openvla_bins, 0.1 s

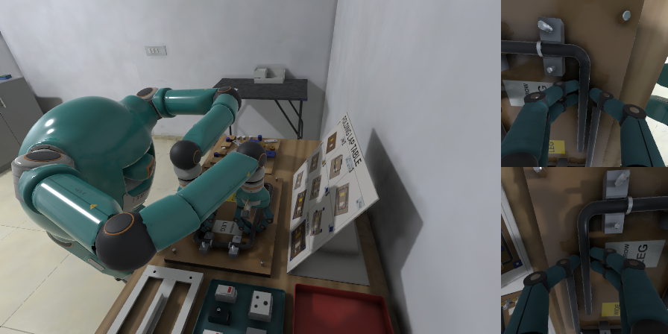R 10 170 705, 4 83 56, -98 -7 18, 14, tips 0 -15 145, 12 16 146, -12 16 146. L -148 166 724, 3 83 55, -98 -7 16, 15, tips 0 16 145, 12 -16 146, -12 -16 146. Base. Camera 563, -4 -83 -55

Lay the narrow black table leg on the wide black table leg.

128 128 128 128 128 128 50 128 128 128 128 128 128 128 128 128 128 128 128 128 128 128 53 128 128 128 128 128 128 128 128 128 128 128 128
